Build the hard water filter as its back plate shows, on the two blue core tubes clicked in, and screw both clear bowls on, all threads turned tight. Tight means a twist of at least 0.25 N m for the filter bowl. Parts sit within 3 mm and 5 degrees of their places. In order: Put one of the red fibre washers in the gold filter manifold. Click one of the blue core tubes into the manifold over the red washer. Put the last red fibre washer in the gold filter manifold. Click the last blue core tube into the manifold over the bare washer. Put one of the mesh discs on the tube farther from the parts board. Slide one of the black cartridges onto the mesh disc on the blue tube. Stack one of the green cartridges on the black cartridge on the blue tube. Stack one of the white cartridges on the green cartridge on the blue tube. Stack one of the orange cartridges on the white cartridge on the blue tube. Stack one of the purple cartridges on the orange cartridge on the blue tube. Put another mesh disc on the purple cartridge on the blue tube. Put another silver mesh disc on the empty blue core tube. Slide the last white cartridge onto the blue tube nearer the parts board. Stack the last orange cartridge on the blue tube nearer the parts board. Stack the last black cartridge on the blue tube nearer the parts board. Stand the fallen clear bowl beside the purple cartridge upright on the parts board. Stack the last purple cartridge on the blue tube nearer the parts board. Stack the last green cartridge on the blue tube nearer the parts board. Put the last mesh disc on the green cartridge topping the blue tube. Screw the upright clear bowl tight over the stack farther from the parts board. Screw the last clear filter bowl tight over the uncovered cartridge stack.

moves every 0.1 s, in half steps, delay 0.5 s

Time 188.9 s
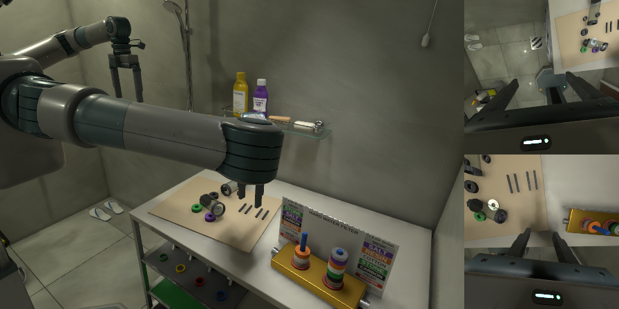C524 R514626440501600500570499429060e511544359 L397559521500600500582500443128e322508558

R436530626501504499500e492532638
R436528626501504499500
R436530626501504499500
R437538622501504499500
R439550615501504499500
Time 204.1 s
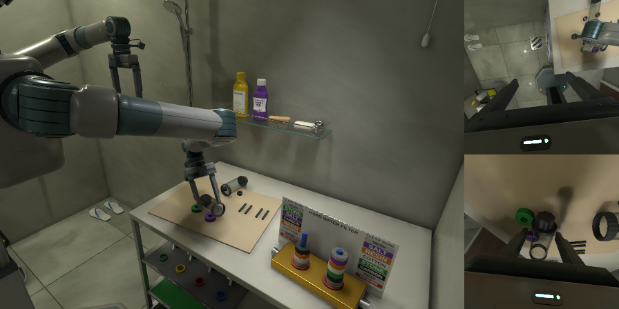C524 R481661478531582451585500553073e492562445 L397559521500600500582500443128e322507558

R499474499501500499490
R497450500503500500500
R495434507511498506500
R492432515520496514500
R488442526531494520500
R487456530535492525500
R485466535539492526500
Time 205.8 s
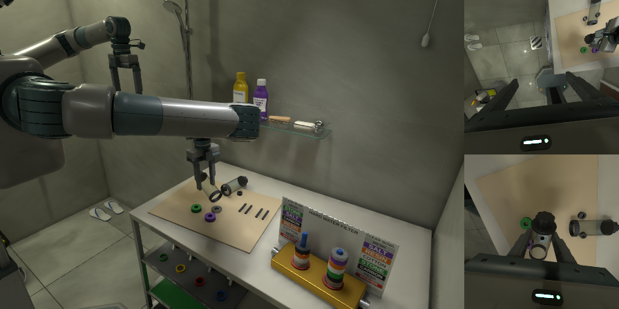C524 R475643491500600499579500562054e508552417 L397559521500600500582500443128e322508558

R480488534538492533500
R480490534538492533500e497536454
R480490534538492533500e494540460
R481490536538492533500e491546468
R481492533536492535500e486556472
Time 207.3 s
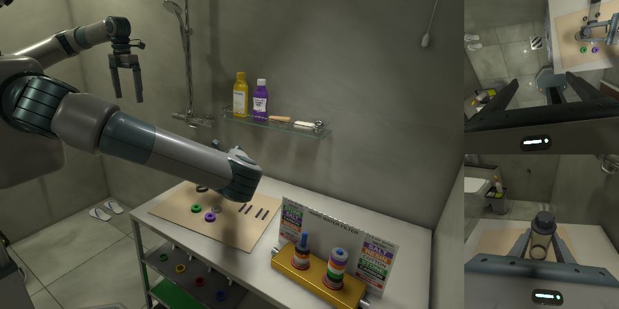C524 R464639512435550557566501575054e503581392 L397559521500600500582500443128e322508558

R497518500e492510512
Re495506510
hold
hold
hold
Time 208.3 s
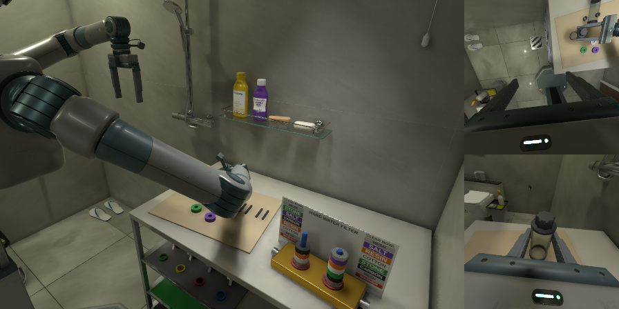C524 R463646514430540560565500576054e498591394 L397559521500600500582500443128e322508558

hold
hold
hold
R497498500
hold
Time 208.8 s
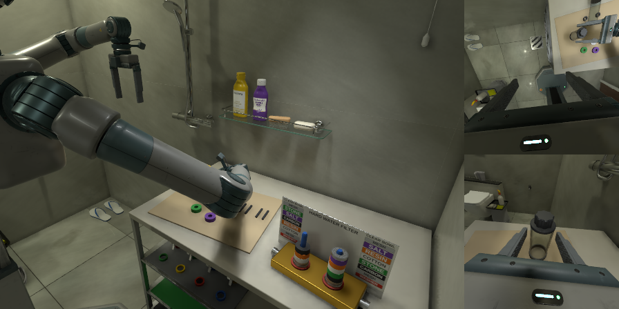C524 R464647514430540560565500576076e498591394 L397560521500600500582500443128e322508558

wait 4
R497498500
hold
hold
R514490485496500496500
R530484471491500490500
R548478452484502482500e537438470
R553480442479506476500e542422460
R546488440475512472500
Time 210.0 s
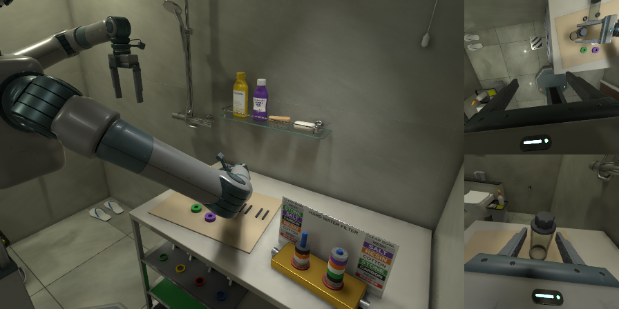C524 R463646514430540560565500576076e498591394 L397559521500600500582500443128e322508558

R535496443472518471500
R522504446472522471500
R516508449470524473500
R512510450472524474500
R510510451470526476500
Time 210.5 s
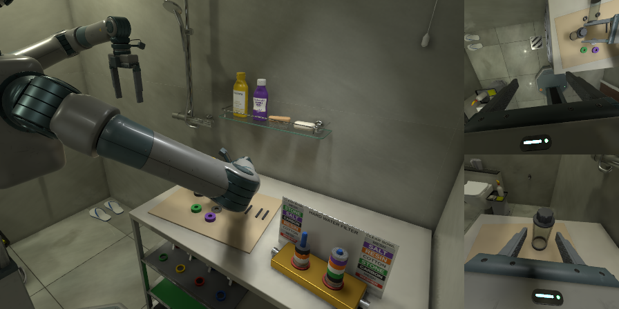C524 R471644507436552557567500574076e503583389 L397559521500600500582500443128e322508558

R509510450469526477500
R510510448467526478484
R510510448467526478500e509468510
R510510448466526480500
R510510448464528481500
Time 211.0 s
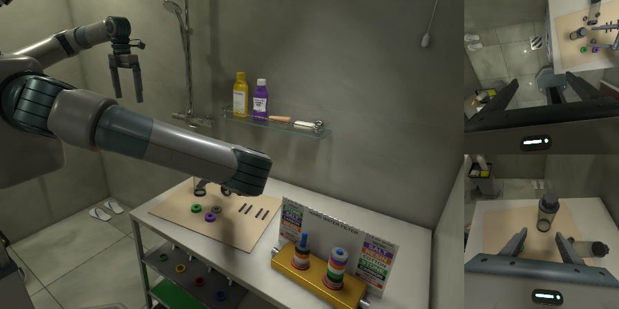C524 R476645496457574552578500563076e509567381 L397559521500600500582500443128e322508558

R510508445464528484500
R510508445464528484500
R509508444464526484500
R508506445463526485500
R506508444462526488500
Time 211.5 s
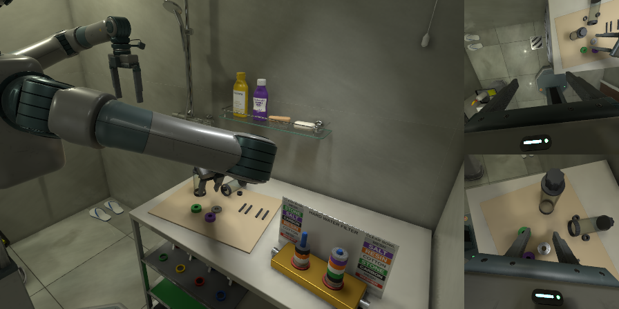C524 R478648485478589539588500548060e511559381 L397559521500600500582500443128e322508558

R505516445464524489500
R505524448469520492500
R504532459476514494500
R503536470
R501528483493504498500
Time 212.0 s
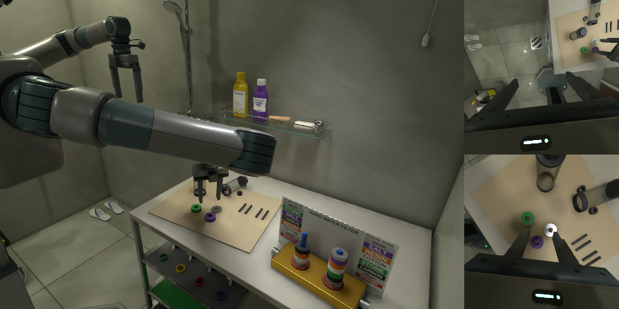C524 R481650473496599515596500528060e512557387 L397559521500600500582500443128e322508558

hold
hold
hold
hold
R497514500
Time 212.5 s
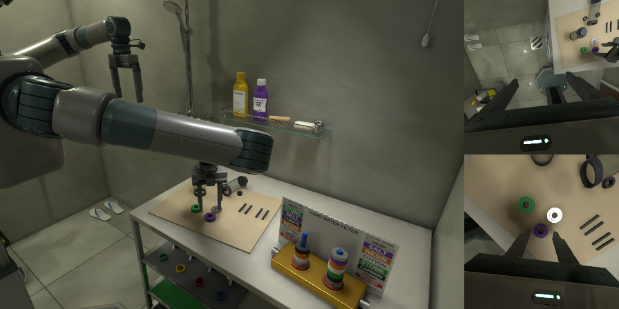C524 R482657465500600500598500518060e511560391 L397559521500600500582500443128e322508558

R496530498
R494542500
R496540501e493520517
R496528501e496510514
hold
hold
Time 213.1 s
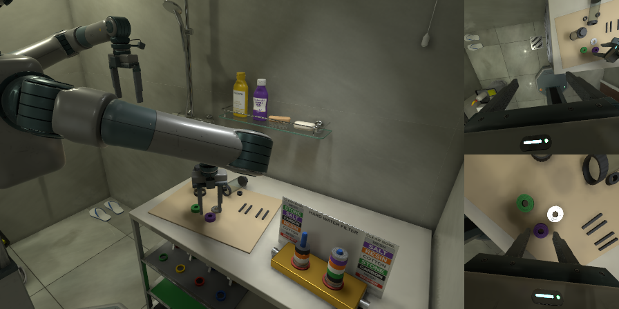C524 R482658465500600500598500518060e511560391 L397559521500600500582500443128e322508558

R499498499500500500478
hold
hold
R497498500
hold
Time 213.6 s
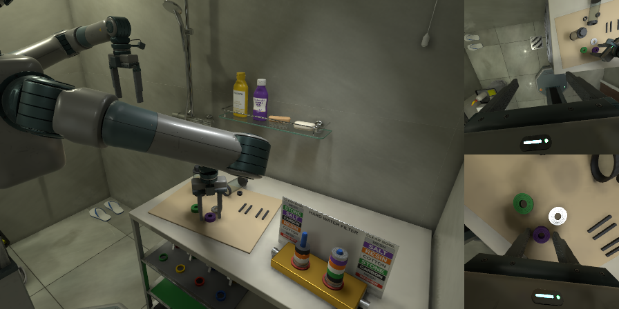C524 R481665465500600500598500518060e510563393 L397559521500600500582500443128e322508558

R497498500500500500493
hold
R499498499500500500504
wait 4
R500474497
R505448493500504500500
R525420477500510500500
R548408458500518500500
R572412436500526500500
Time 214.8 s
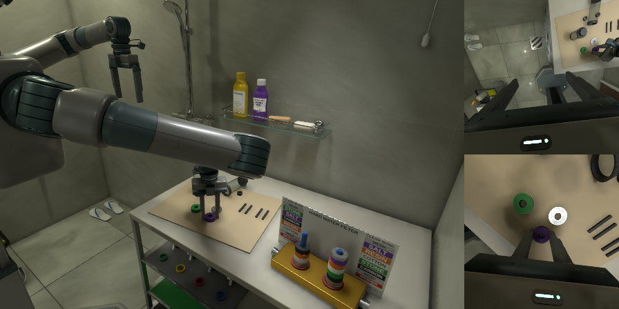C524 R481665465500600500598500518043e510563393 L397559521500600500582500443128e322508558

R588426422500532500500
R599440415500534500500
R603446414499536499500
R604448413499538499500e490456407
R603448411499538499500e487456413
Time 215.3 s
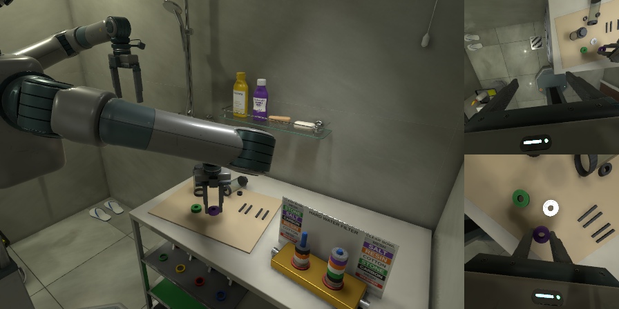C524 R488651460500600500600500509043e512555383 L397559521500600500582500443128e322508558

R603448411500538500500
R603448411500536500500
R603446411500536500500
R603446411499536499500
R603448411499538499500
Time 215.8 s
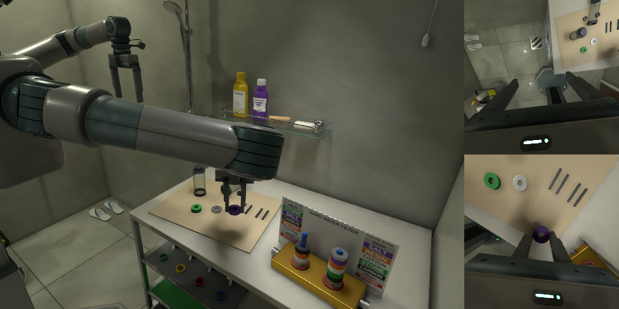C524 R510640442500600500599500484043e511546361 L397559521500600500582500443128e322508558

R603448411499538499500
R603448411499538499500
R602450413499536499500
R593468421500532500500
R581490431500528497500
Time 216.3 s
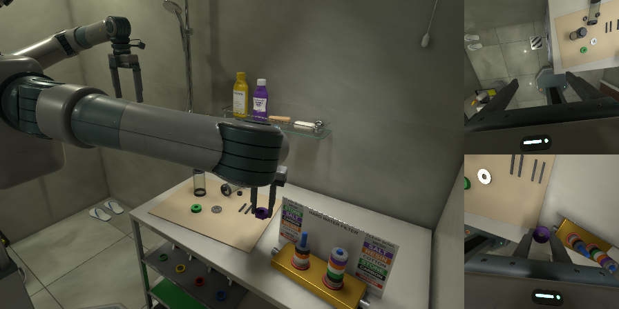C524 R532630424500600500591500459043e507540346 L397559521500600500582500443128e322508558

R554516452499520499500
R531530472
R512526487499506499500
hold
hold
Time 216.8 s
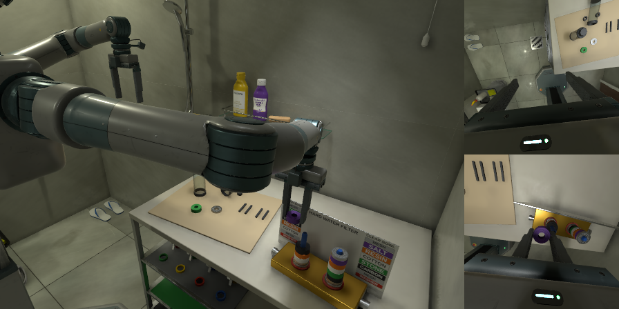C524 R550622409499600500579501439043e504538339 L397559521500600500582500443128e322508558

hold
hold
R497498500
R497506500
R496520501
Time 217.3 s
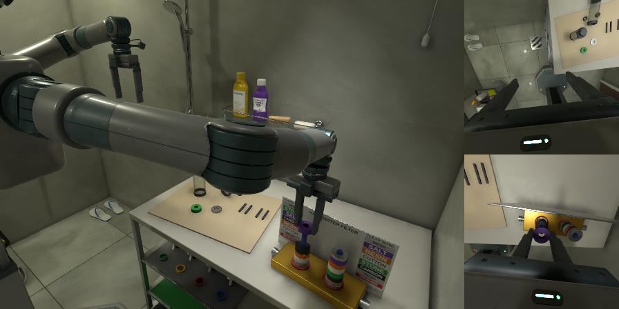C524 R557627404500600500574500433043e504539340 L397560521500600500582500443128e322508558

R496538501
R496558501
R497566500
R499564499e510514523
R497546500501500499512e507508517
R497526500
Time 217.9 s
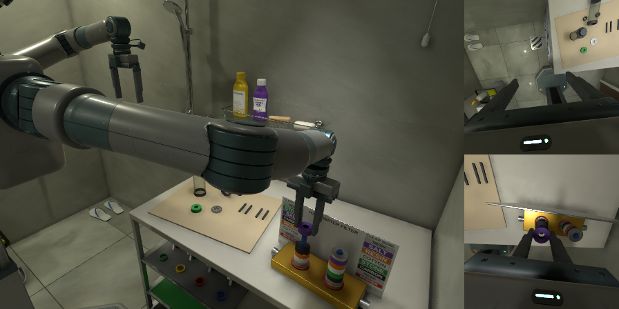C524 R556629404500600500574500433043e504539340 L397559521500600500582500443128e322508558

hold
hold
hold
hold
R497472500
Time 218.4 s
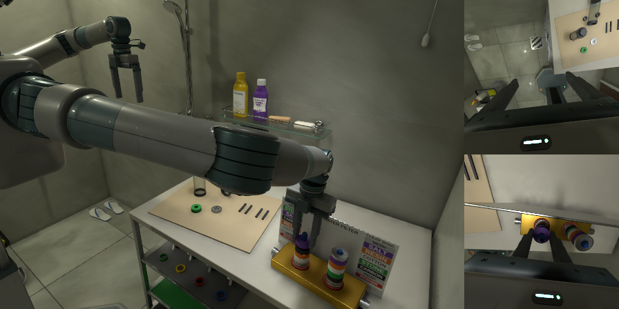C524 R556640404500600499575500433054e505541343 L397559521500600500582500443128e322508558

R496446501
R484412512
R466396525500500500505
R440412547
R417444569
R401482585
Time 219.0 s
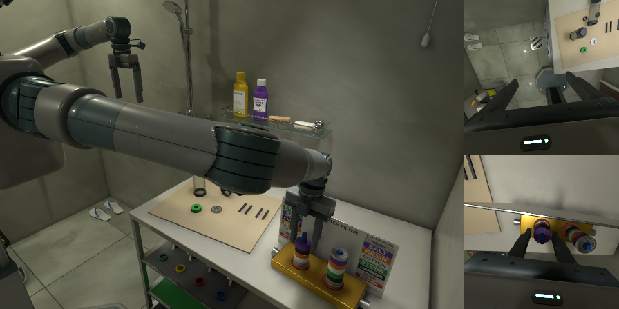C524 R556640404500600500574500433055e505541342 L397559521500600500582500443128e322508558

R394510591
R391524591
R390530593e522514555
R388532591e524514567
R390532593
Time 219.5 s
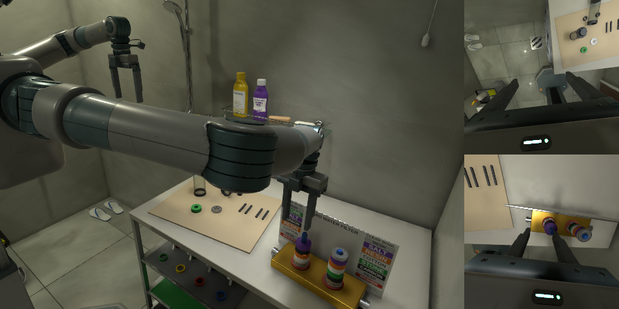C524 R547625412501600500574500433060e505538341 L397559521500600500582500443128e322508558

R390532593
R390532593
R390532593
R391532591
R390532593e513534611
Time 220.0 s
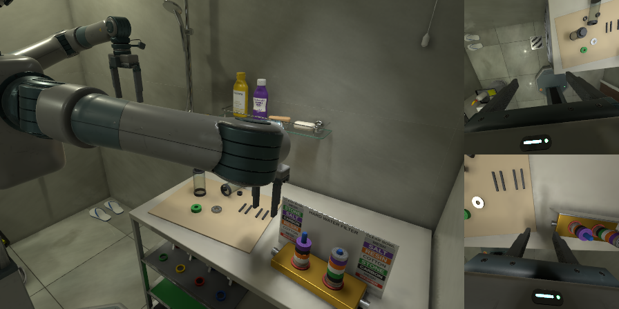C524 R527629430501600500574499433060e508541349 L397559521500600500582500443128e322508558

R390532593
R390532593
R390532590
R390532590
R393534590e483542625
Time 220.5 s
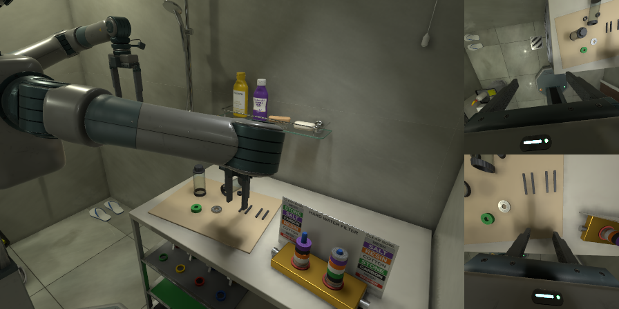C524 R505637449500600500574499433060e512547367 L397560521500600500582500443128e322508558

R402546582
R417558569
R442562546
R466556525
R485538510
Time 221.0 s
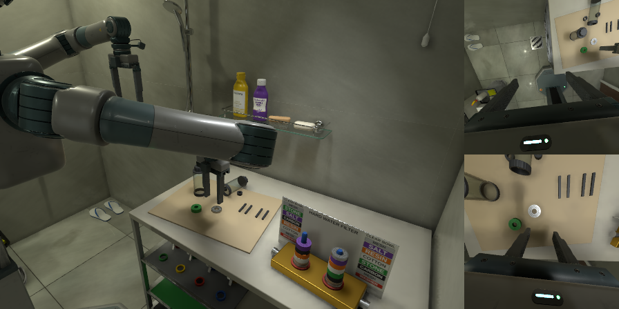C524 R483644468500600499574499433060e512555391 L397559521500600500582500443128e322508558

R494518502
hold
hold
hold
R493514495
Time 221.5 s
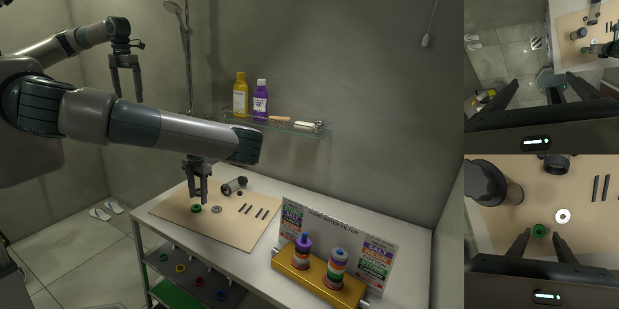C524 R468655481500600499574499433060e507564409 L397560521500600500582500443128e322508558

R491530492
R489542491
R492540494
R496528496
hold
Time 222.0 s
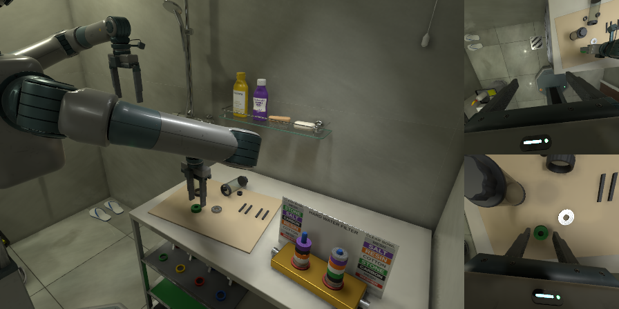C524 R467658481500600500574500433060e507566410 L397559521500600500582500443128e322508558

hold
R499500499500500500478
hold
hold
hold
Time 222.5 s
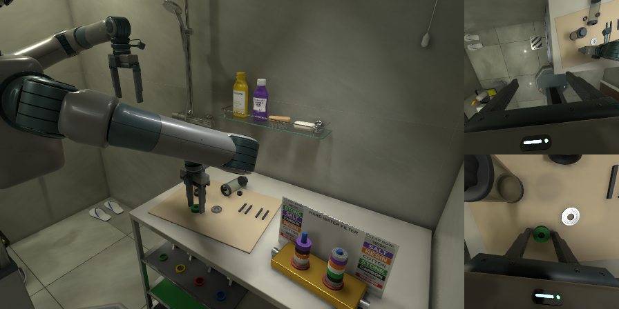C524 R466665480500600500574500433060e505570410 L397559521500600500582500443128e322508558

hold
R497498500500500500497
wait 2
R500474497e507480502
R506450492
R525424477
R548412458
R572420436
R588434422
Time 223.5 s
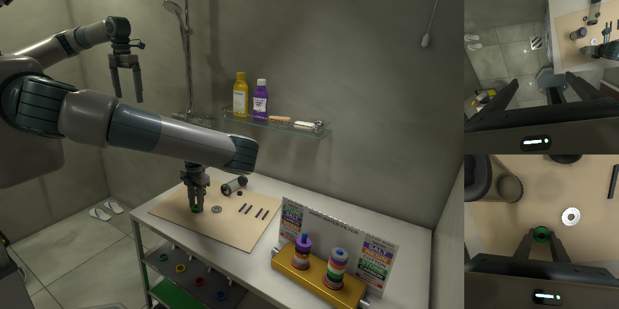C524 R466665480500600500574500433040e505570410 L397559521500600500582500443128e322508558

R597448414
R602456410e514452386
R602458410e508450389
R600458411
R600456411
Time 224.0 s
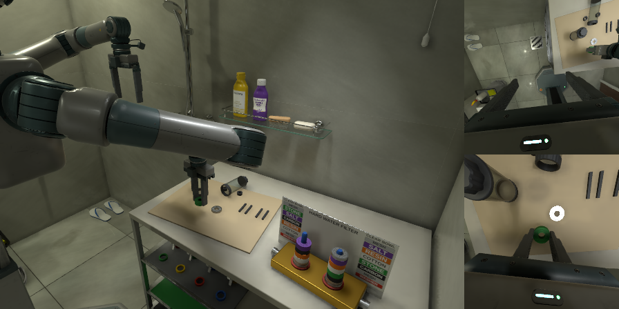C524 R474651473500600500574500433040e511559397 L397559521500600500582500443128e322508558

R602456410
R603456411
R602458410
R600458411
R603456411
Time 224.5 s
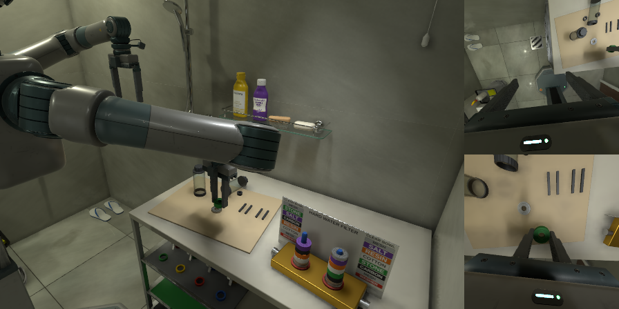C524 R496642455500600500575500433040e513549373 L397559521500600500582500443128e322508558

R603456411
R600456411
R600456411
R600458411
R602456410
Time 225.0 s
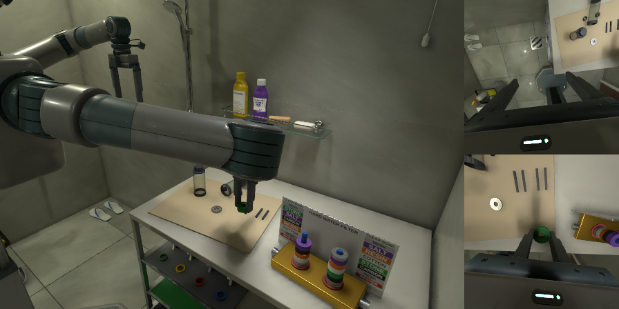C524 R517633437499600500575500433040e509543353 L397559521500600500582500443128e322508558

R600460411
R591478419
R578500431
R552524454
R530534473
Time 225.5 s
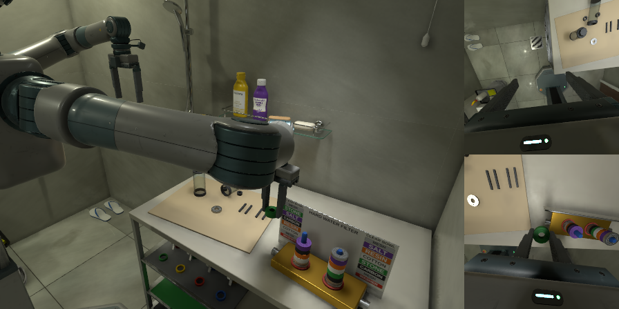C524 R539625419499600500575500433040e505539342 L397559521500600500582500443128e322508558

R511528488
hold
hold
hold
hold
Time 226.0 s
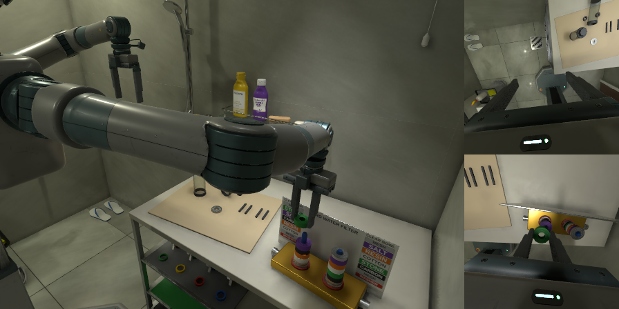C524 R555623405499600500574501433040e504538339 L397559521500600500582500443128e322508558

hold
R496508501
R496520501
R496536501e509506516
R497544500e507508517
R497544500e509508519
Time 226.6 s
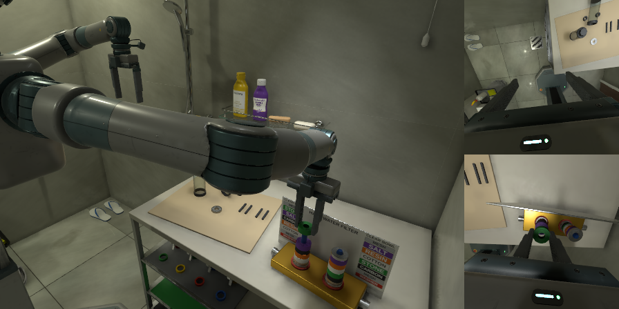C524 R557627404500600500574500433040e504539340 L397559521500600500582500443128e322508558

R497540500501500499515
R497526500
hold
hold
hold
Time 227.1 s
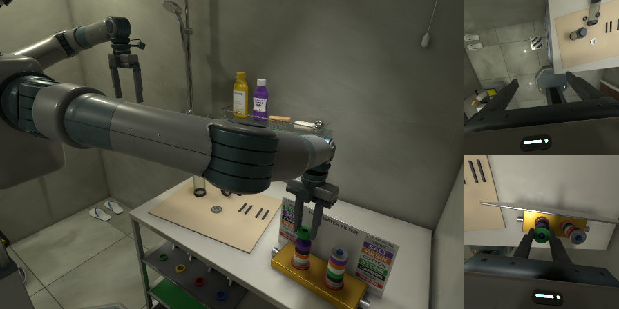C524 R556632404500600500574500433040e505539341 L397559521500600500582500443128e322508558

hold
hold
R497474500
R494450502
R484426515
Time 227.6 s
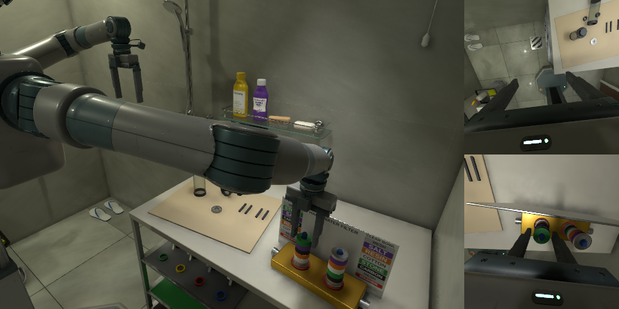C524 R556638404500600500574500433055e505540342 L397559521500600500582500443128e322508558

R466420531500500500505
R444446555
R426478579
R412510594
R407524601
R406532599e526512565
R406532599e524518569
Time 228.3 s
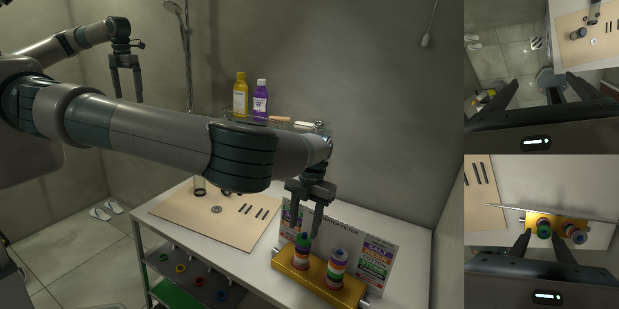C524 R554627407500600501574500433060e504538340 L397559521500600500582500443128e322508558

R406532599e524520575
R403532599e523524584
R405532600
R405532600
R405532600
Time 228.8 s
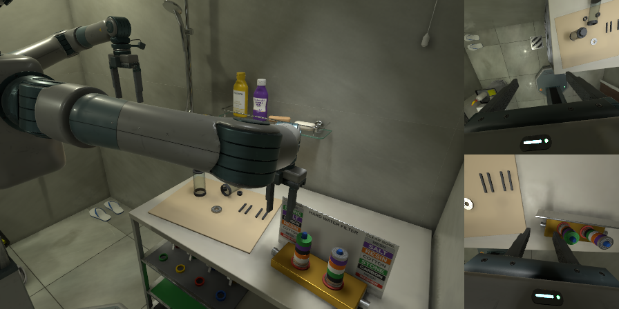C524 R538629424500600500574500433060e507540347 L397560521500600500582500443128e322508558

R405534600
R405532600
R406532599e503534615
R406532599e498530619
R408536598e493532619
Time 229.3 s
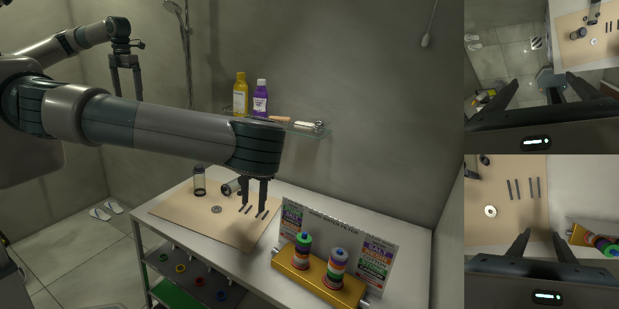C524 R517637447500600500574500433060e512546367 L397559521500600500582500443128e322508558

R417546587e486542608
R428560572
R452562548
R473554527
R488534511
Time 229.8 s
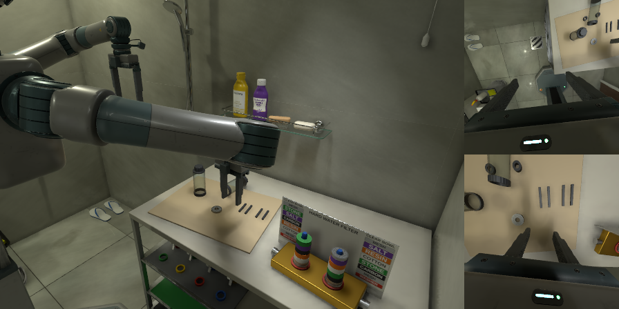C524 R500644465500600500574500433060e513552385 L397559521500600500582500443128e322508558

R496516501
hold
hold
hold
R497516500
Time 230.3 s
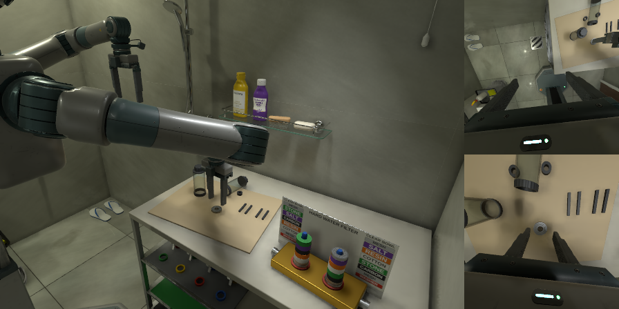C524 R488656480500600500574500433060e510561402 L397560521500600500582500443128e322508558

R497532500
R496544498
R499542499
R497530497
hold
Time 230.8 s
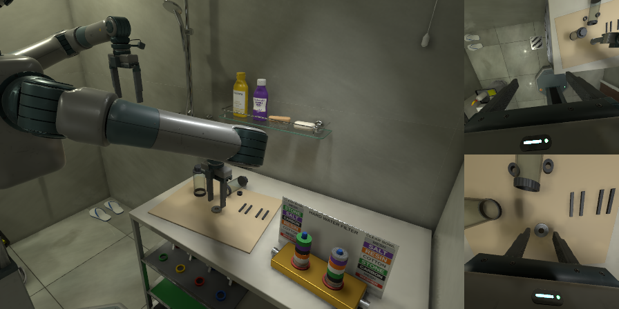C524 R487658480500600500574500433060e510562402 L397559521500600500582500443128e322508558

hold
R499500499500500500478
hold
hold
R497498500500500500497
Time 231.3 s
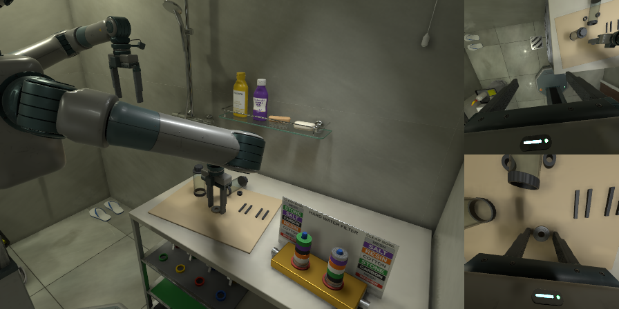C524 R487665480500600500574500433060e508565403 L397559521500600500582500443128e322508558

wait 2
R500476497
R503450492
R520422477e517454471
R538410456
R558416433
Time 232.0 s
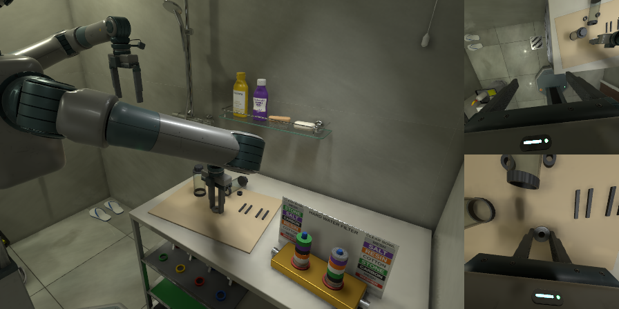C524 R487666480500600500574500433040e508566403 L397559521500600500582500443128e322508558

R572430415
R582444406
R585450400
R587452402e500458401
R587452402e496460405
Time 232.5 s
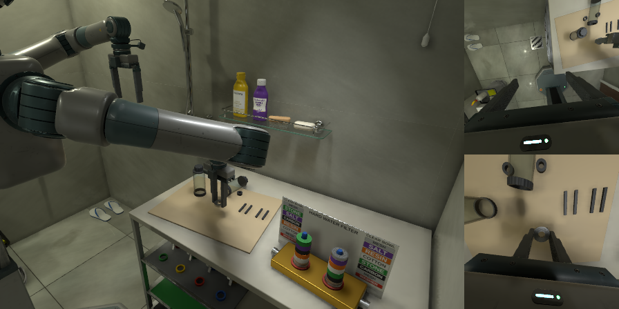C524 R491654475500600500574500433040e511560399 L397560521500600500582500443128e322508558

R587452402e493458410
R585454400
R585452400
R585454400499500499500
R587452402
